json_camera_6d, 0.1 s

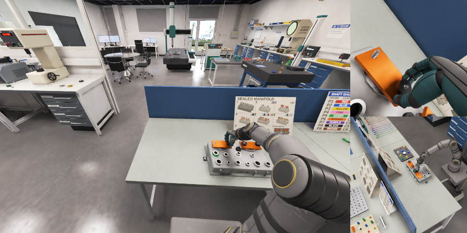R 322 155 701, 0 81 59, -9 -58 81, 30, tips 13 14 105, 20 56 106, 6 57 105. Base. Camera 638, 0 -81 -59
{"arm": {"position": [0.322, 0.155, 0.701], "rotation": [-0.996, 0.054, -0.068, -0.087, -0.584, 0.807], "gripper": 0.030, "thumb": [0.013, 0.014, 0.105], "index": [0.020, 0.056, 0.106], "middle": [0.006, 0.057, 0.105]}, "base": [0.000, 0.000, 0.000]}

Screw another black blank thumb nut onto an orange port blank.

{"arm": {"position": [0.321, 0.156, 0.700], "rotation": [-0.998, 0.038, -0.047, -0.060, -0.586, 0.808], "gripper": 0.007, "thumb": [0.015, 0.043, 0.096], "index": [0.018, 0.044, 0.101], "middle": [0.005, 0.045, 0.100]}, "base": [0.000, 0.000, 0.000]}
